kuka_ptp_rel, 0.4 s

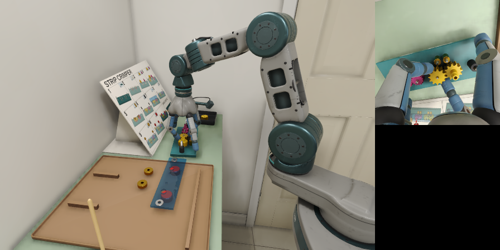R joints 34 -9 15 102 0 63 -63, 534 -257 843, 0 0 -100, 80 60 0, 28, tips 0 -24 157, 97 0 156, 0 24 157, -98 0 155. Torso joints 449. Base. Camera 377 440 1232, 18 -88 -44, -98 -20 0

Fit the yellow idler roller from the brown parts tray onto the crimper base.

PTP_REL {A1 0.04, A2 -0.03, A3 0.42, A4 0.11, A5 -0.01, A6 -0.51, A7 -0.25}
GRIP(13.9)
SET_thumb({thumb_x 0.0, thumb_y -1.5, thumb_z 0.8})
SET_middle({middle_x 0.0, middle_y 3.6, middle_z 1.3})
